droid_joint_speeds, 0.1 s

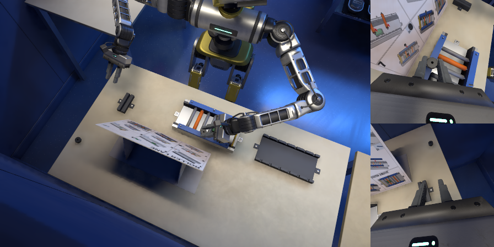R joints 108 103 -108 135 -127 61 51, 403 -403 1001, 70 -13 -70, -18 -98 0, 30. L joints 64 46 -70 102 -84 53 -34, 474 60 937, 15 -71 -69, -98 -20 0, 26. Torso joints 405. Base. Camera 889 117 1979, -37 -13 -92, -35 94 1

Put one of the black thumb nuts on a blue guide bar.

[0.00, 0.00, 0.00, 0.00, 0.00, 0.00, 0.00, 0.73, -0.02, -0.02, 0.00, -0.04, 0.00, -0.01, -0.03, 1.00, 0.000, 0.000, 0.000, 0.00]
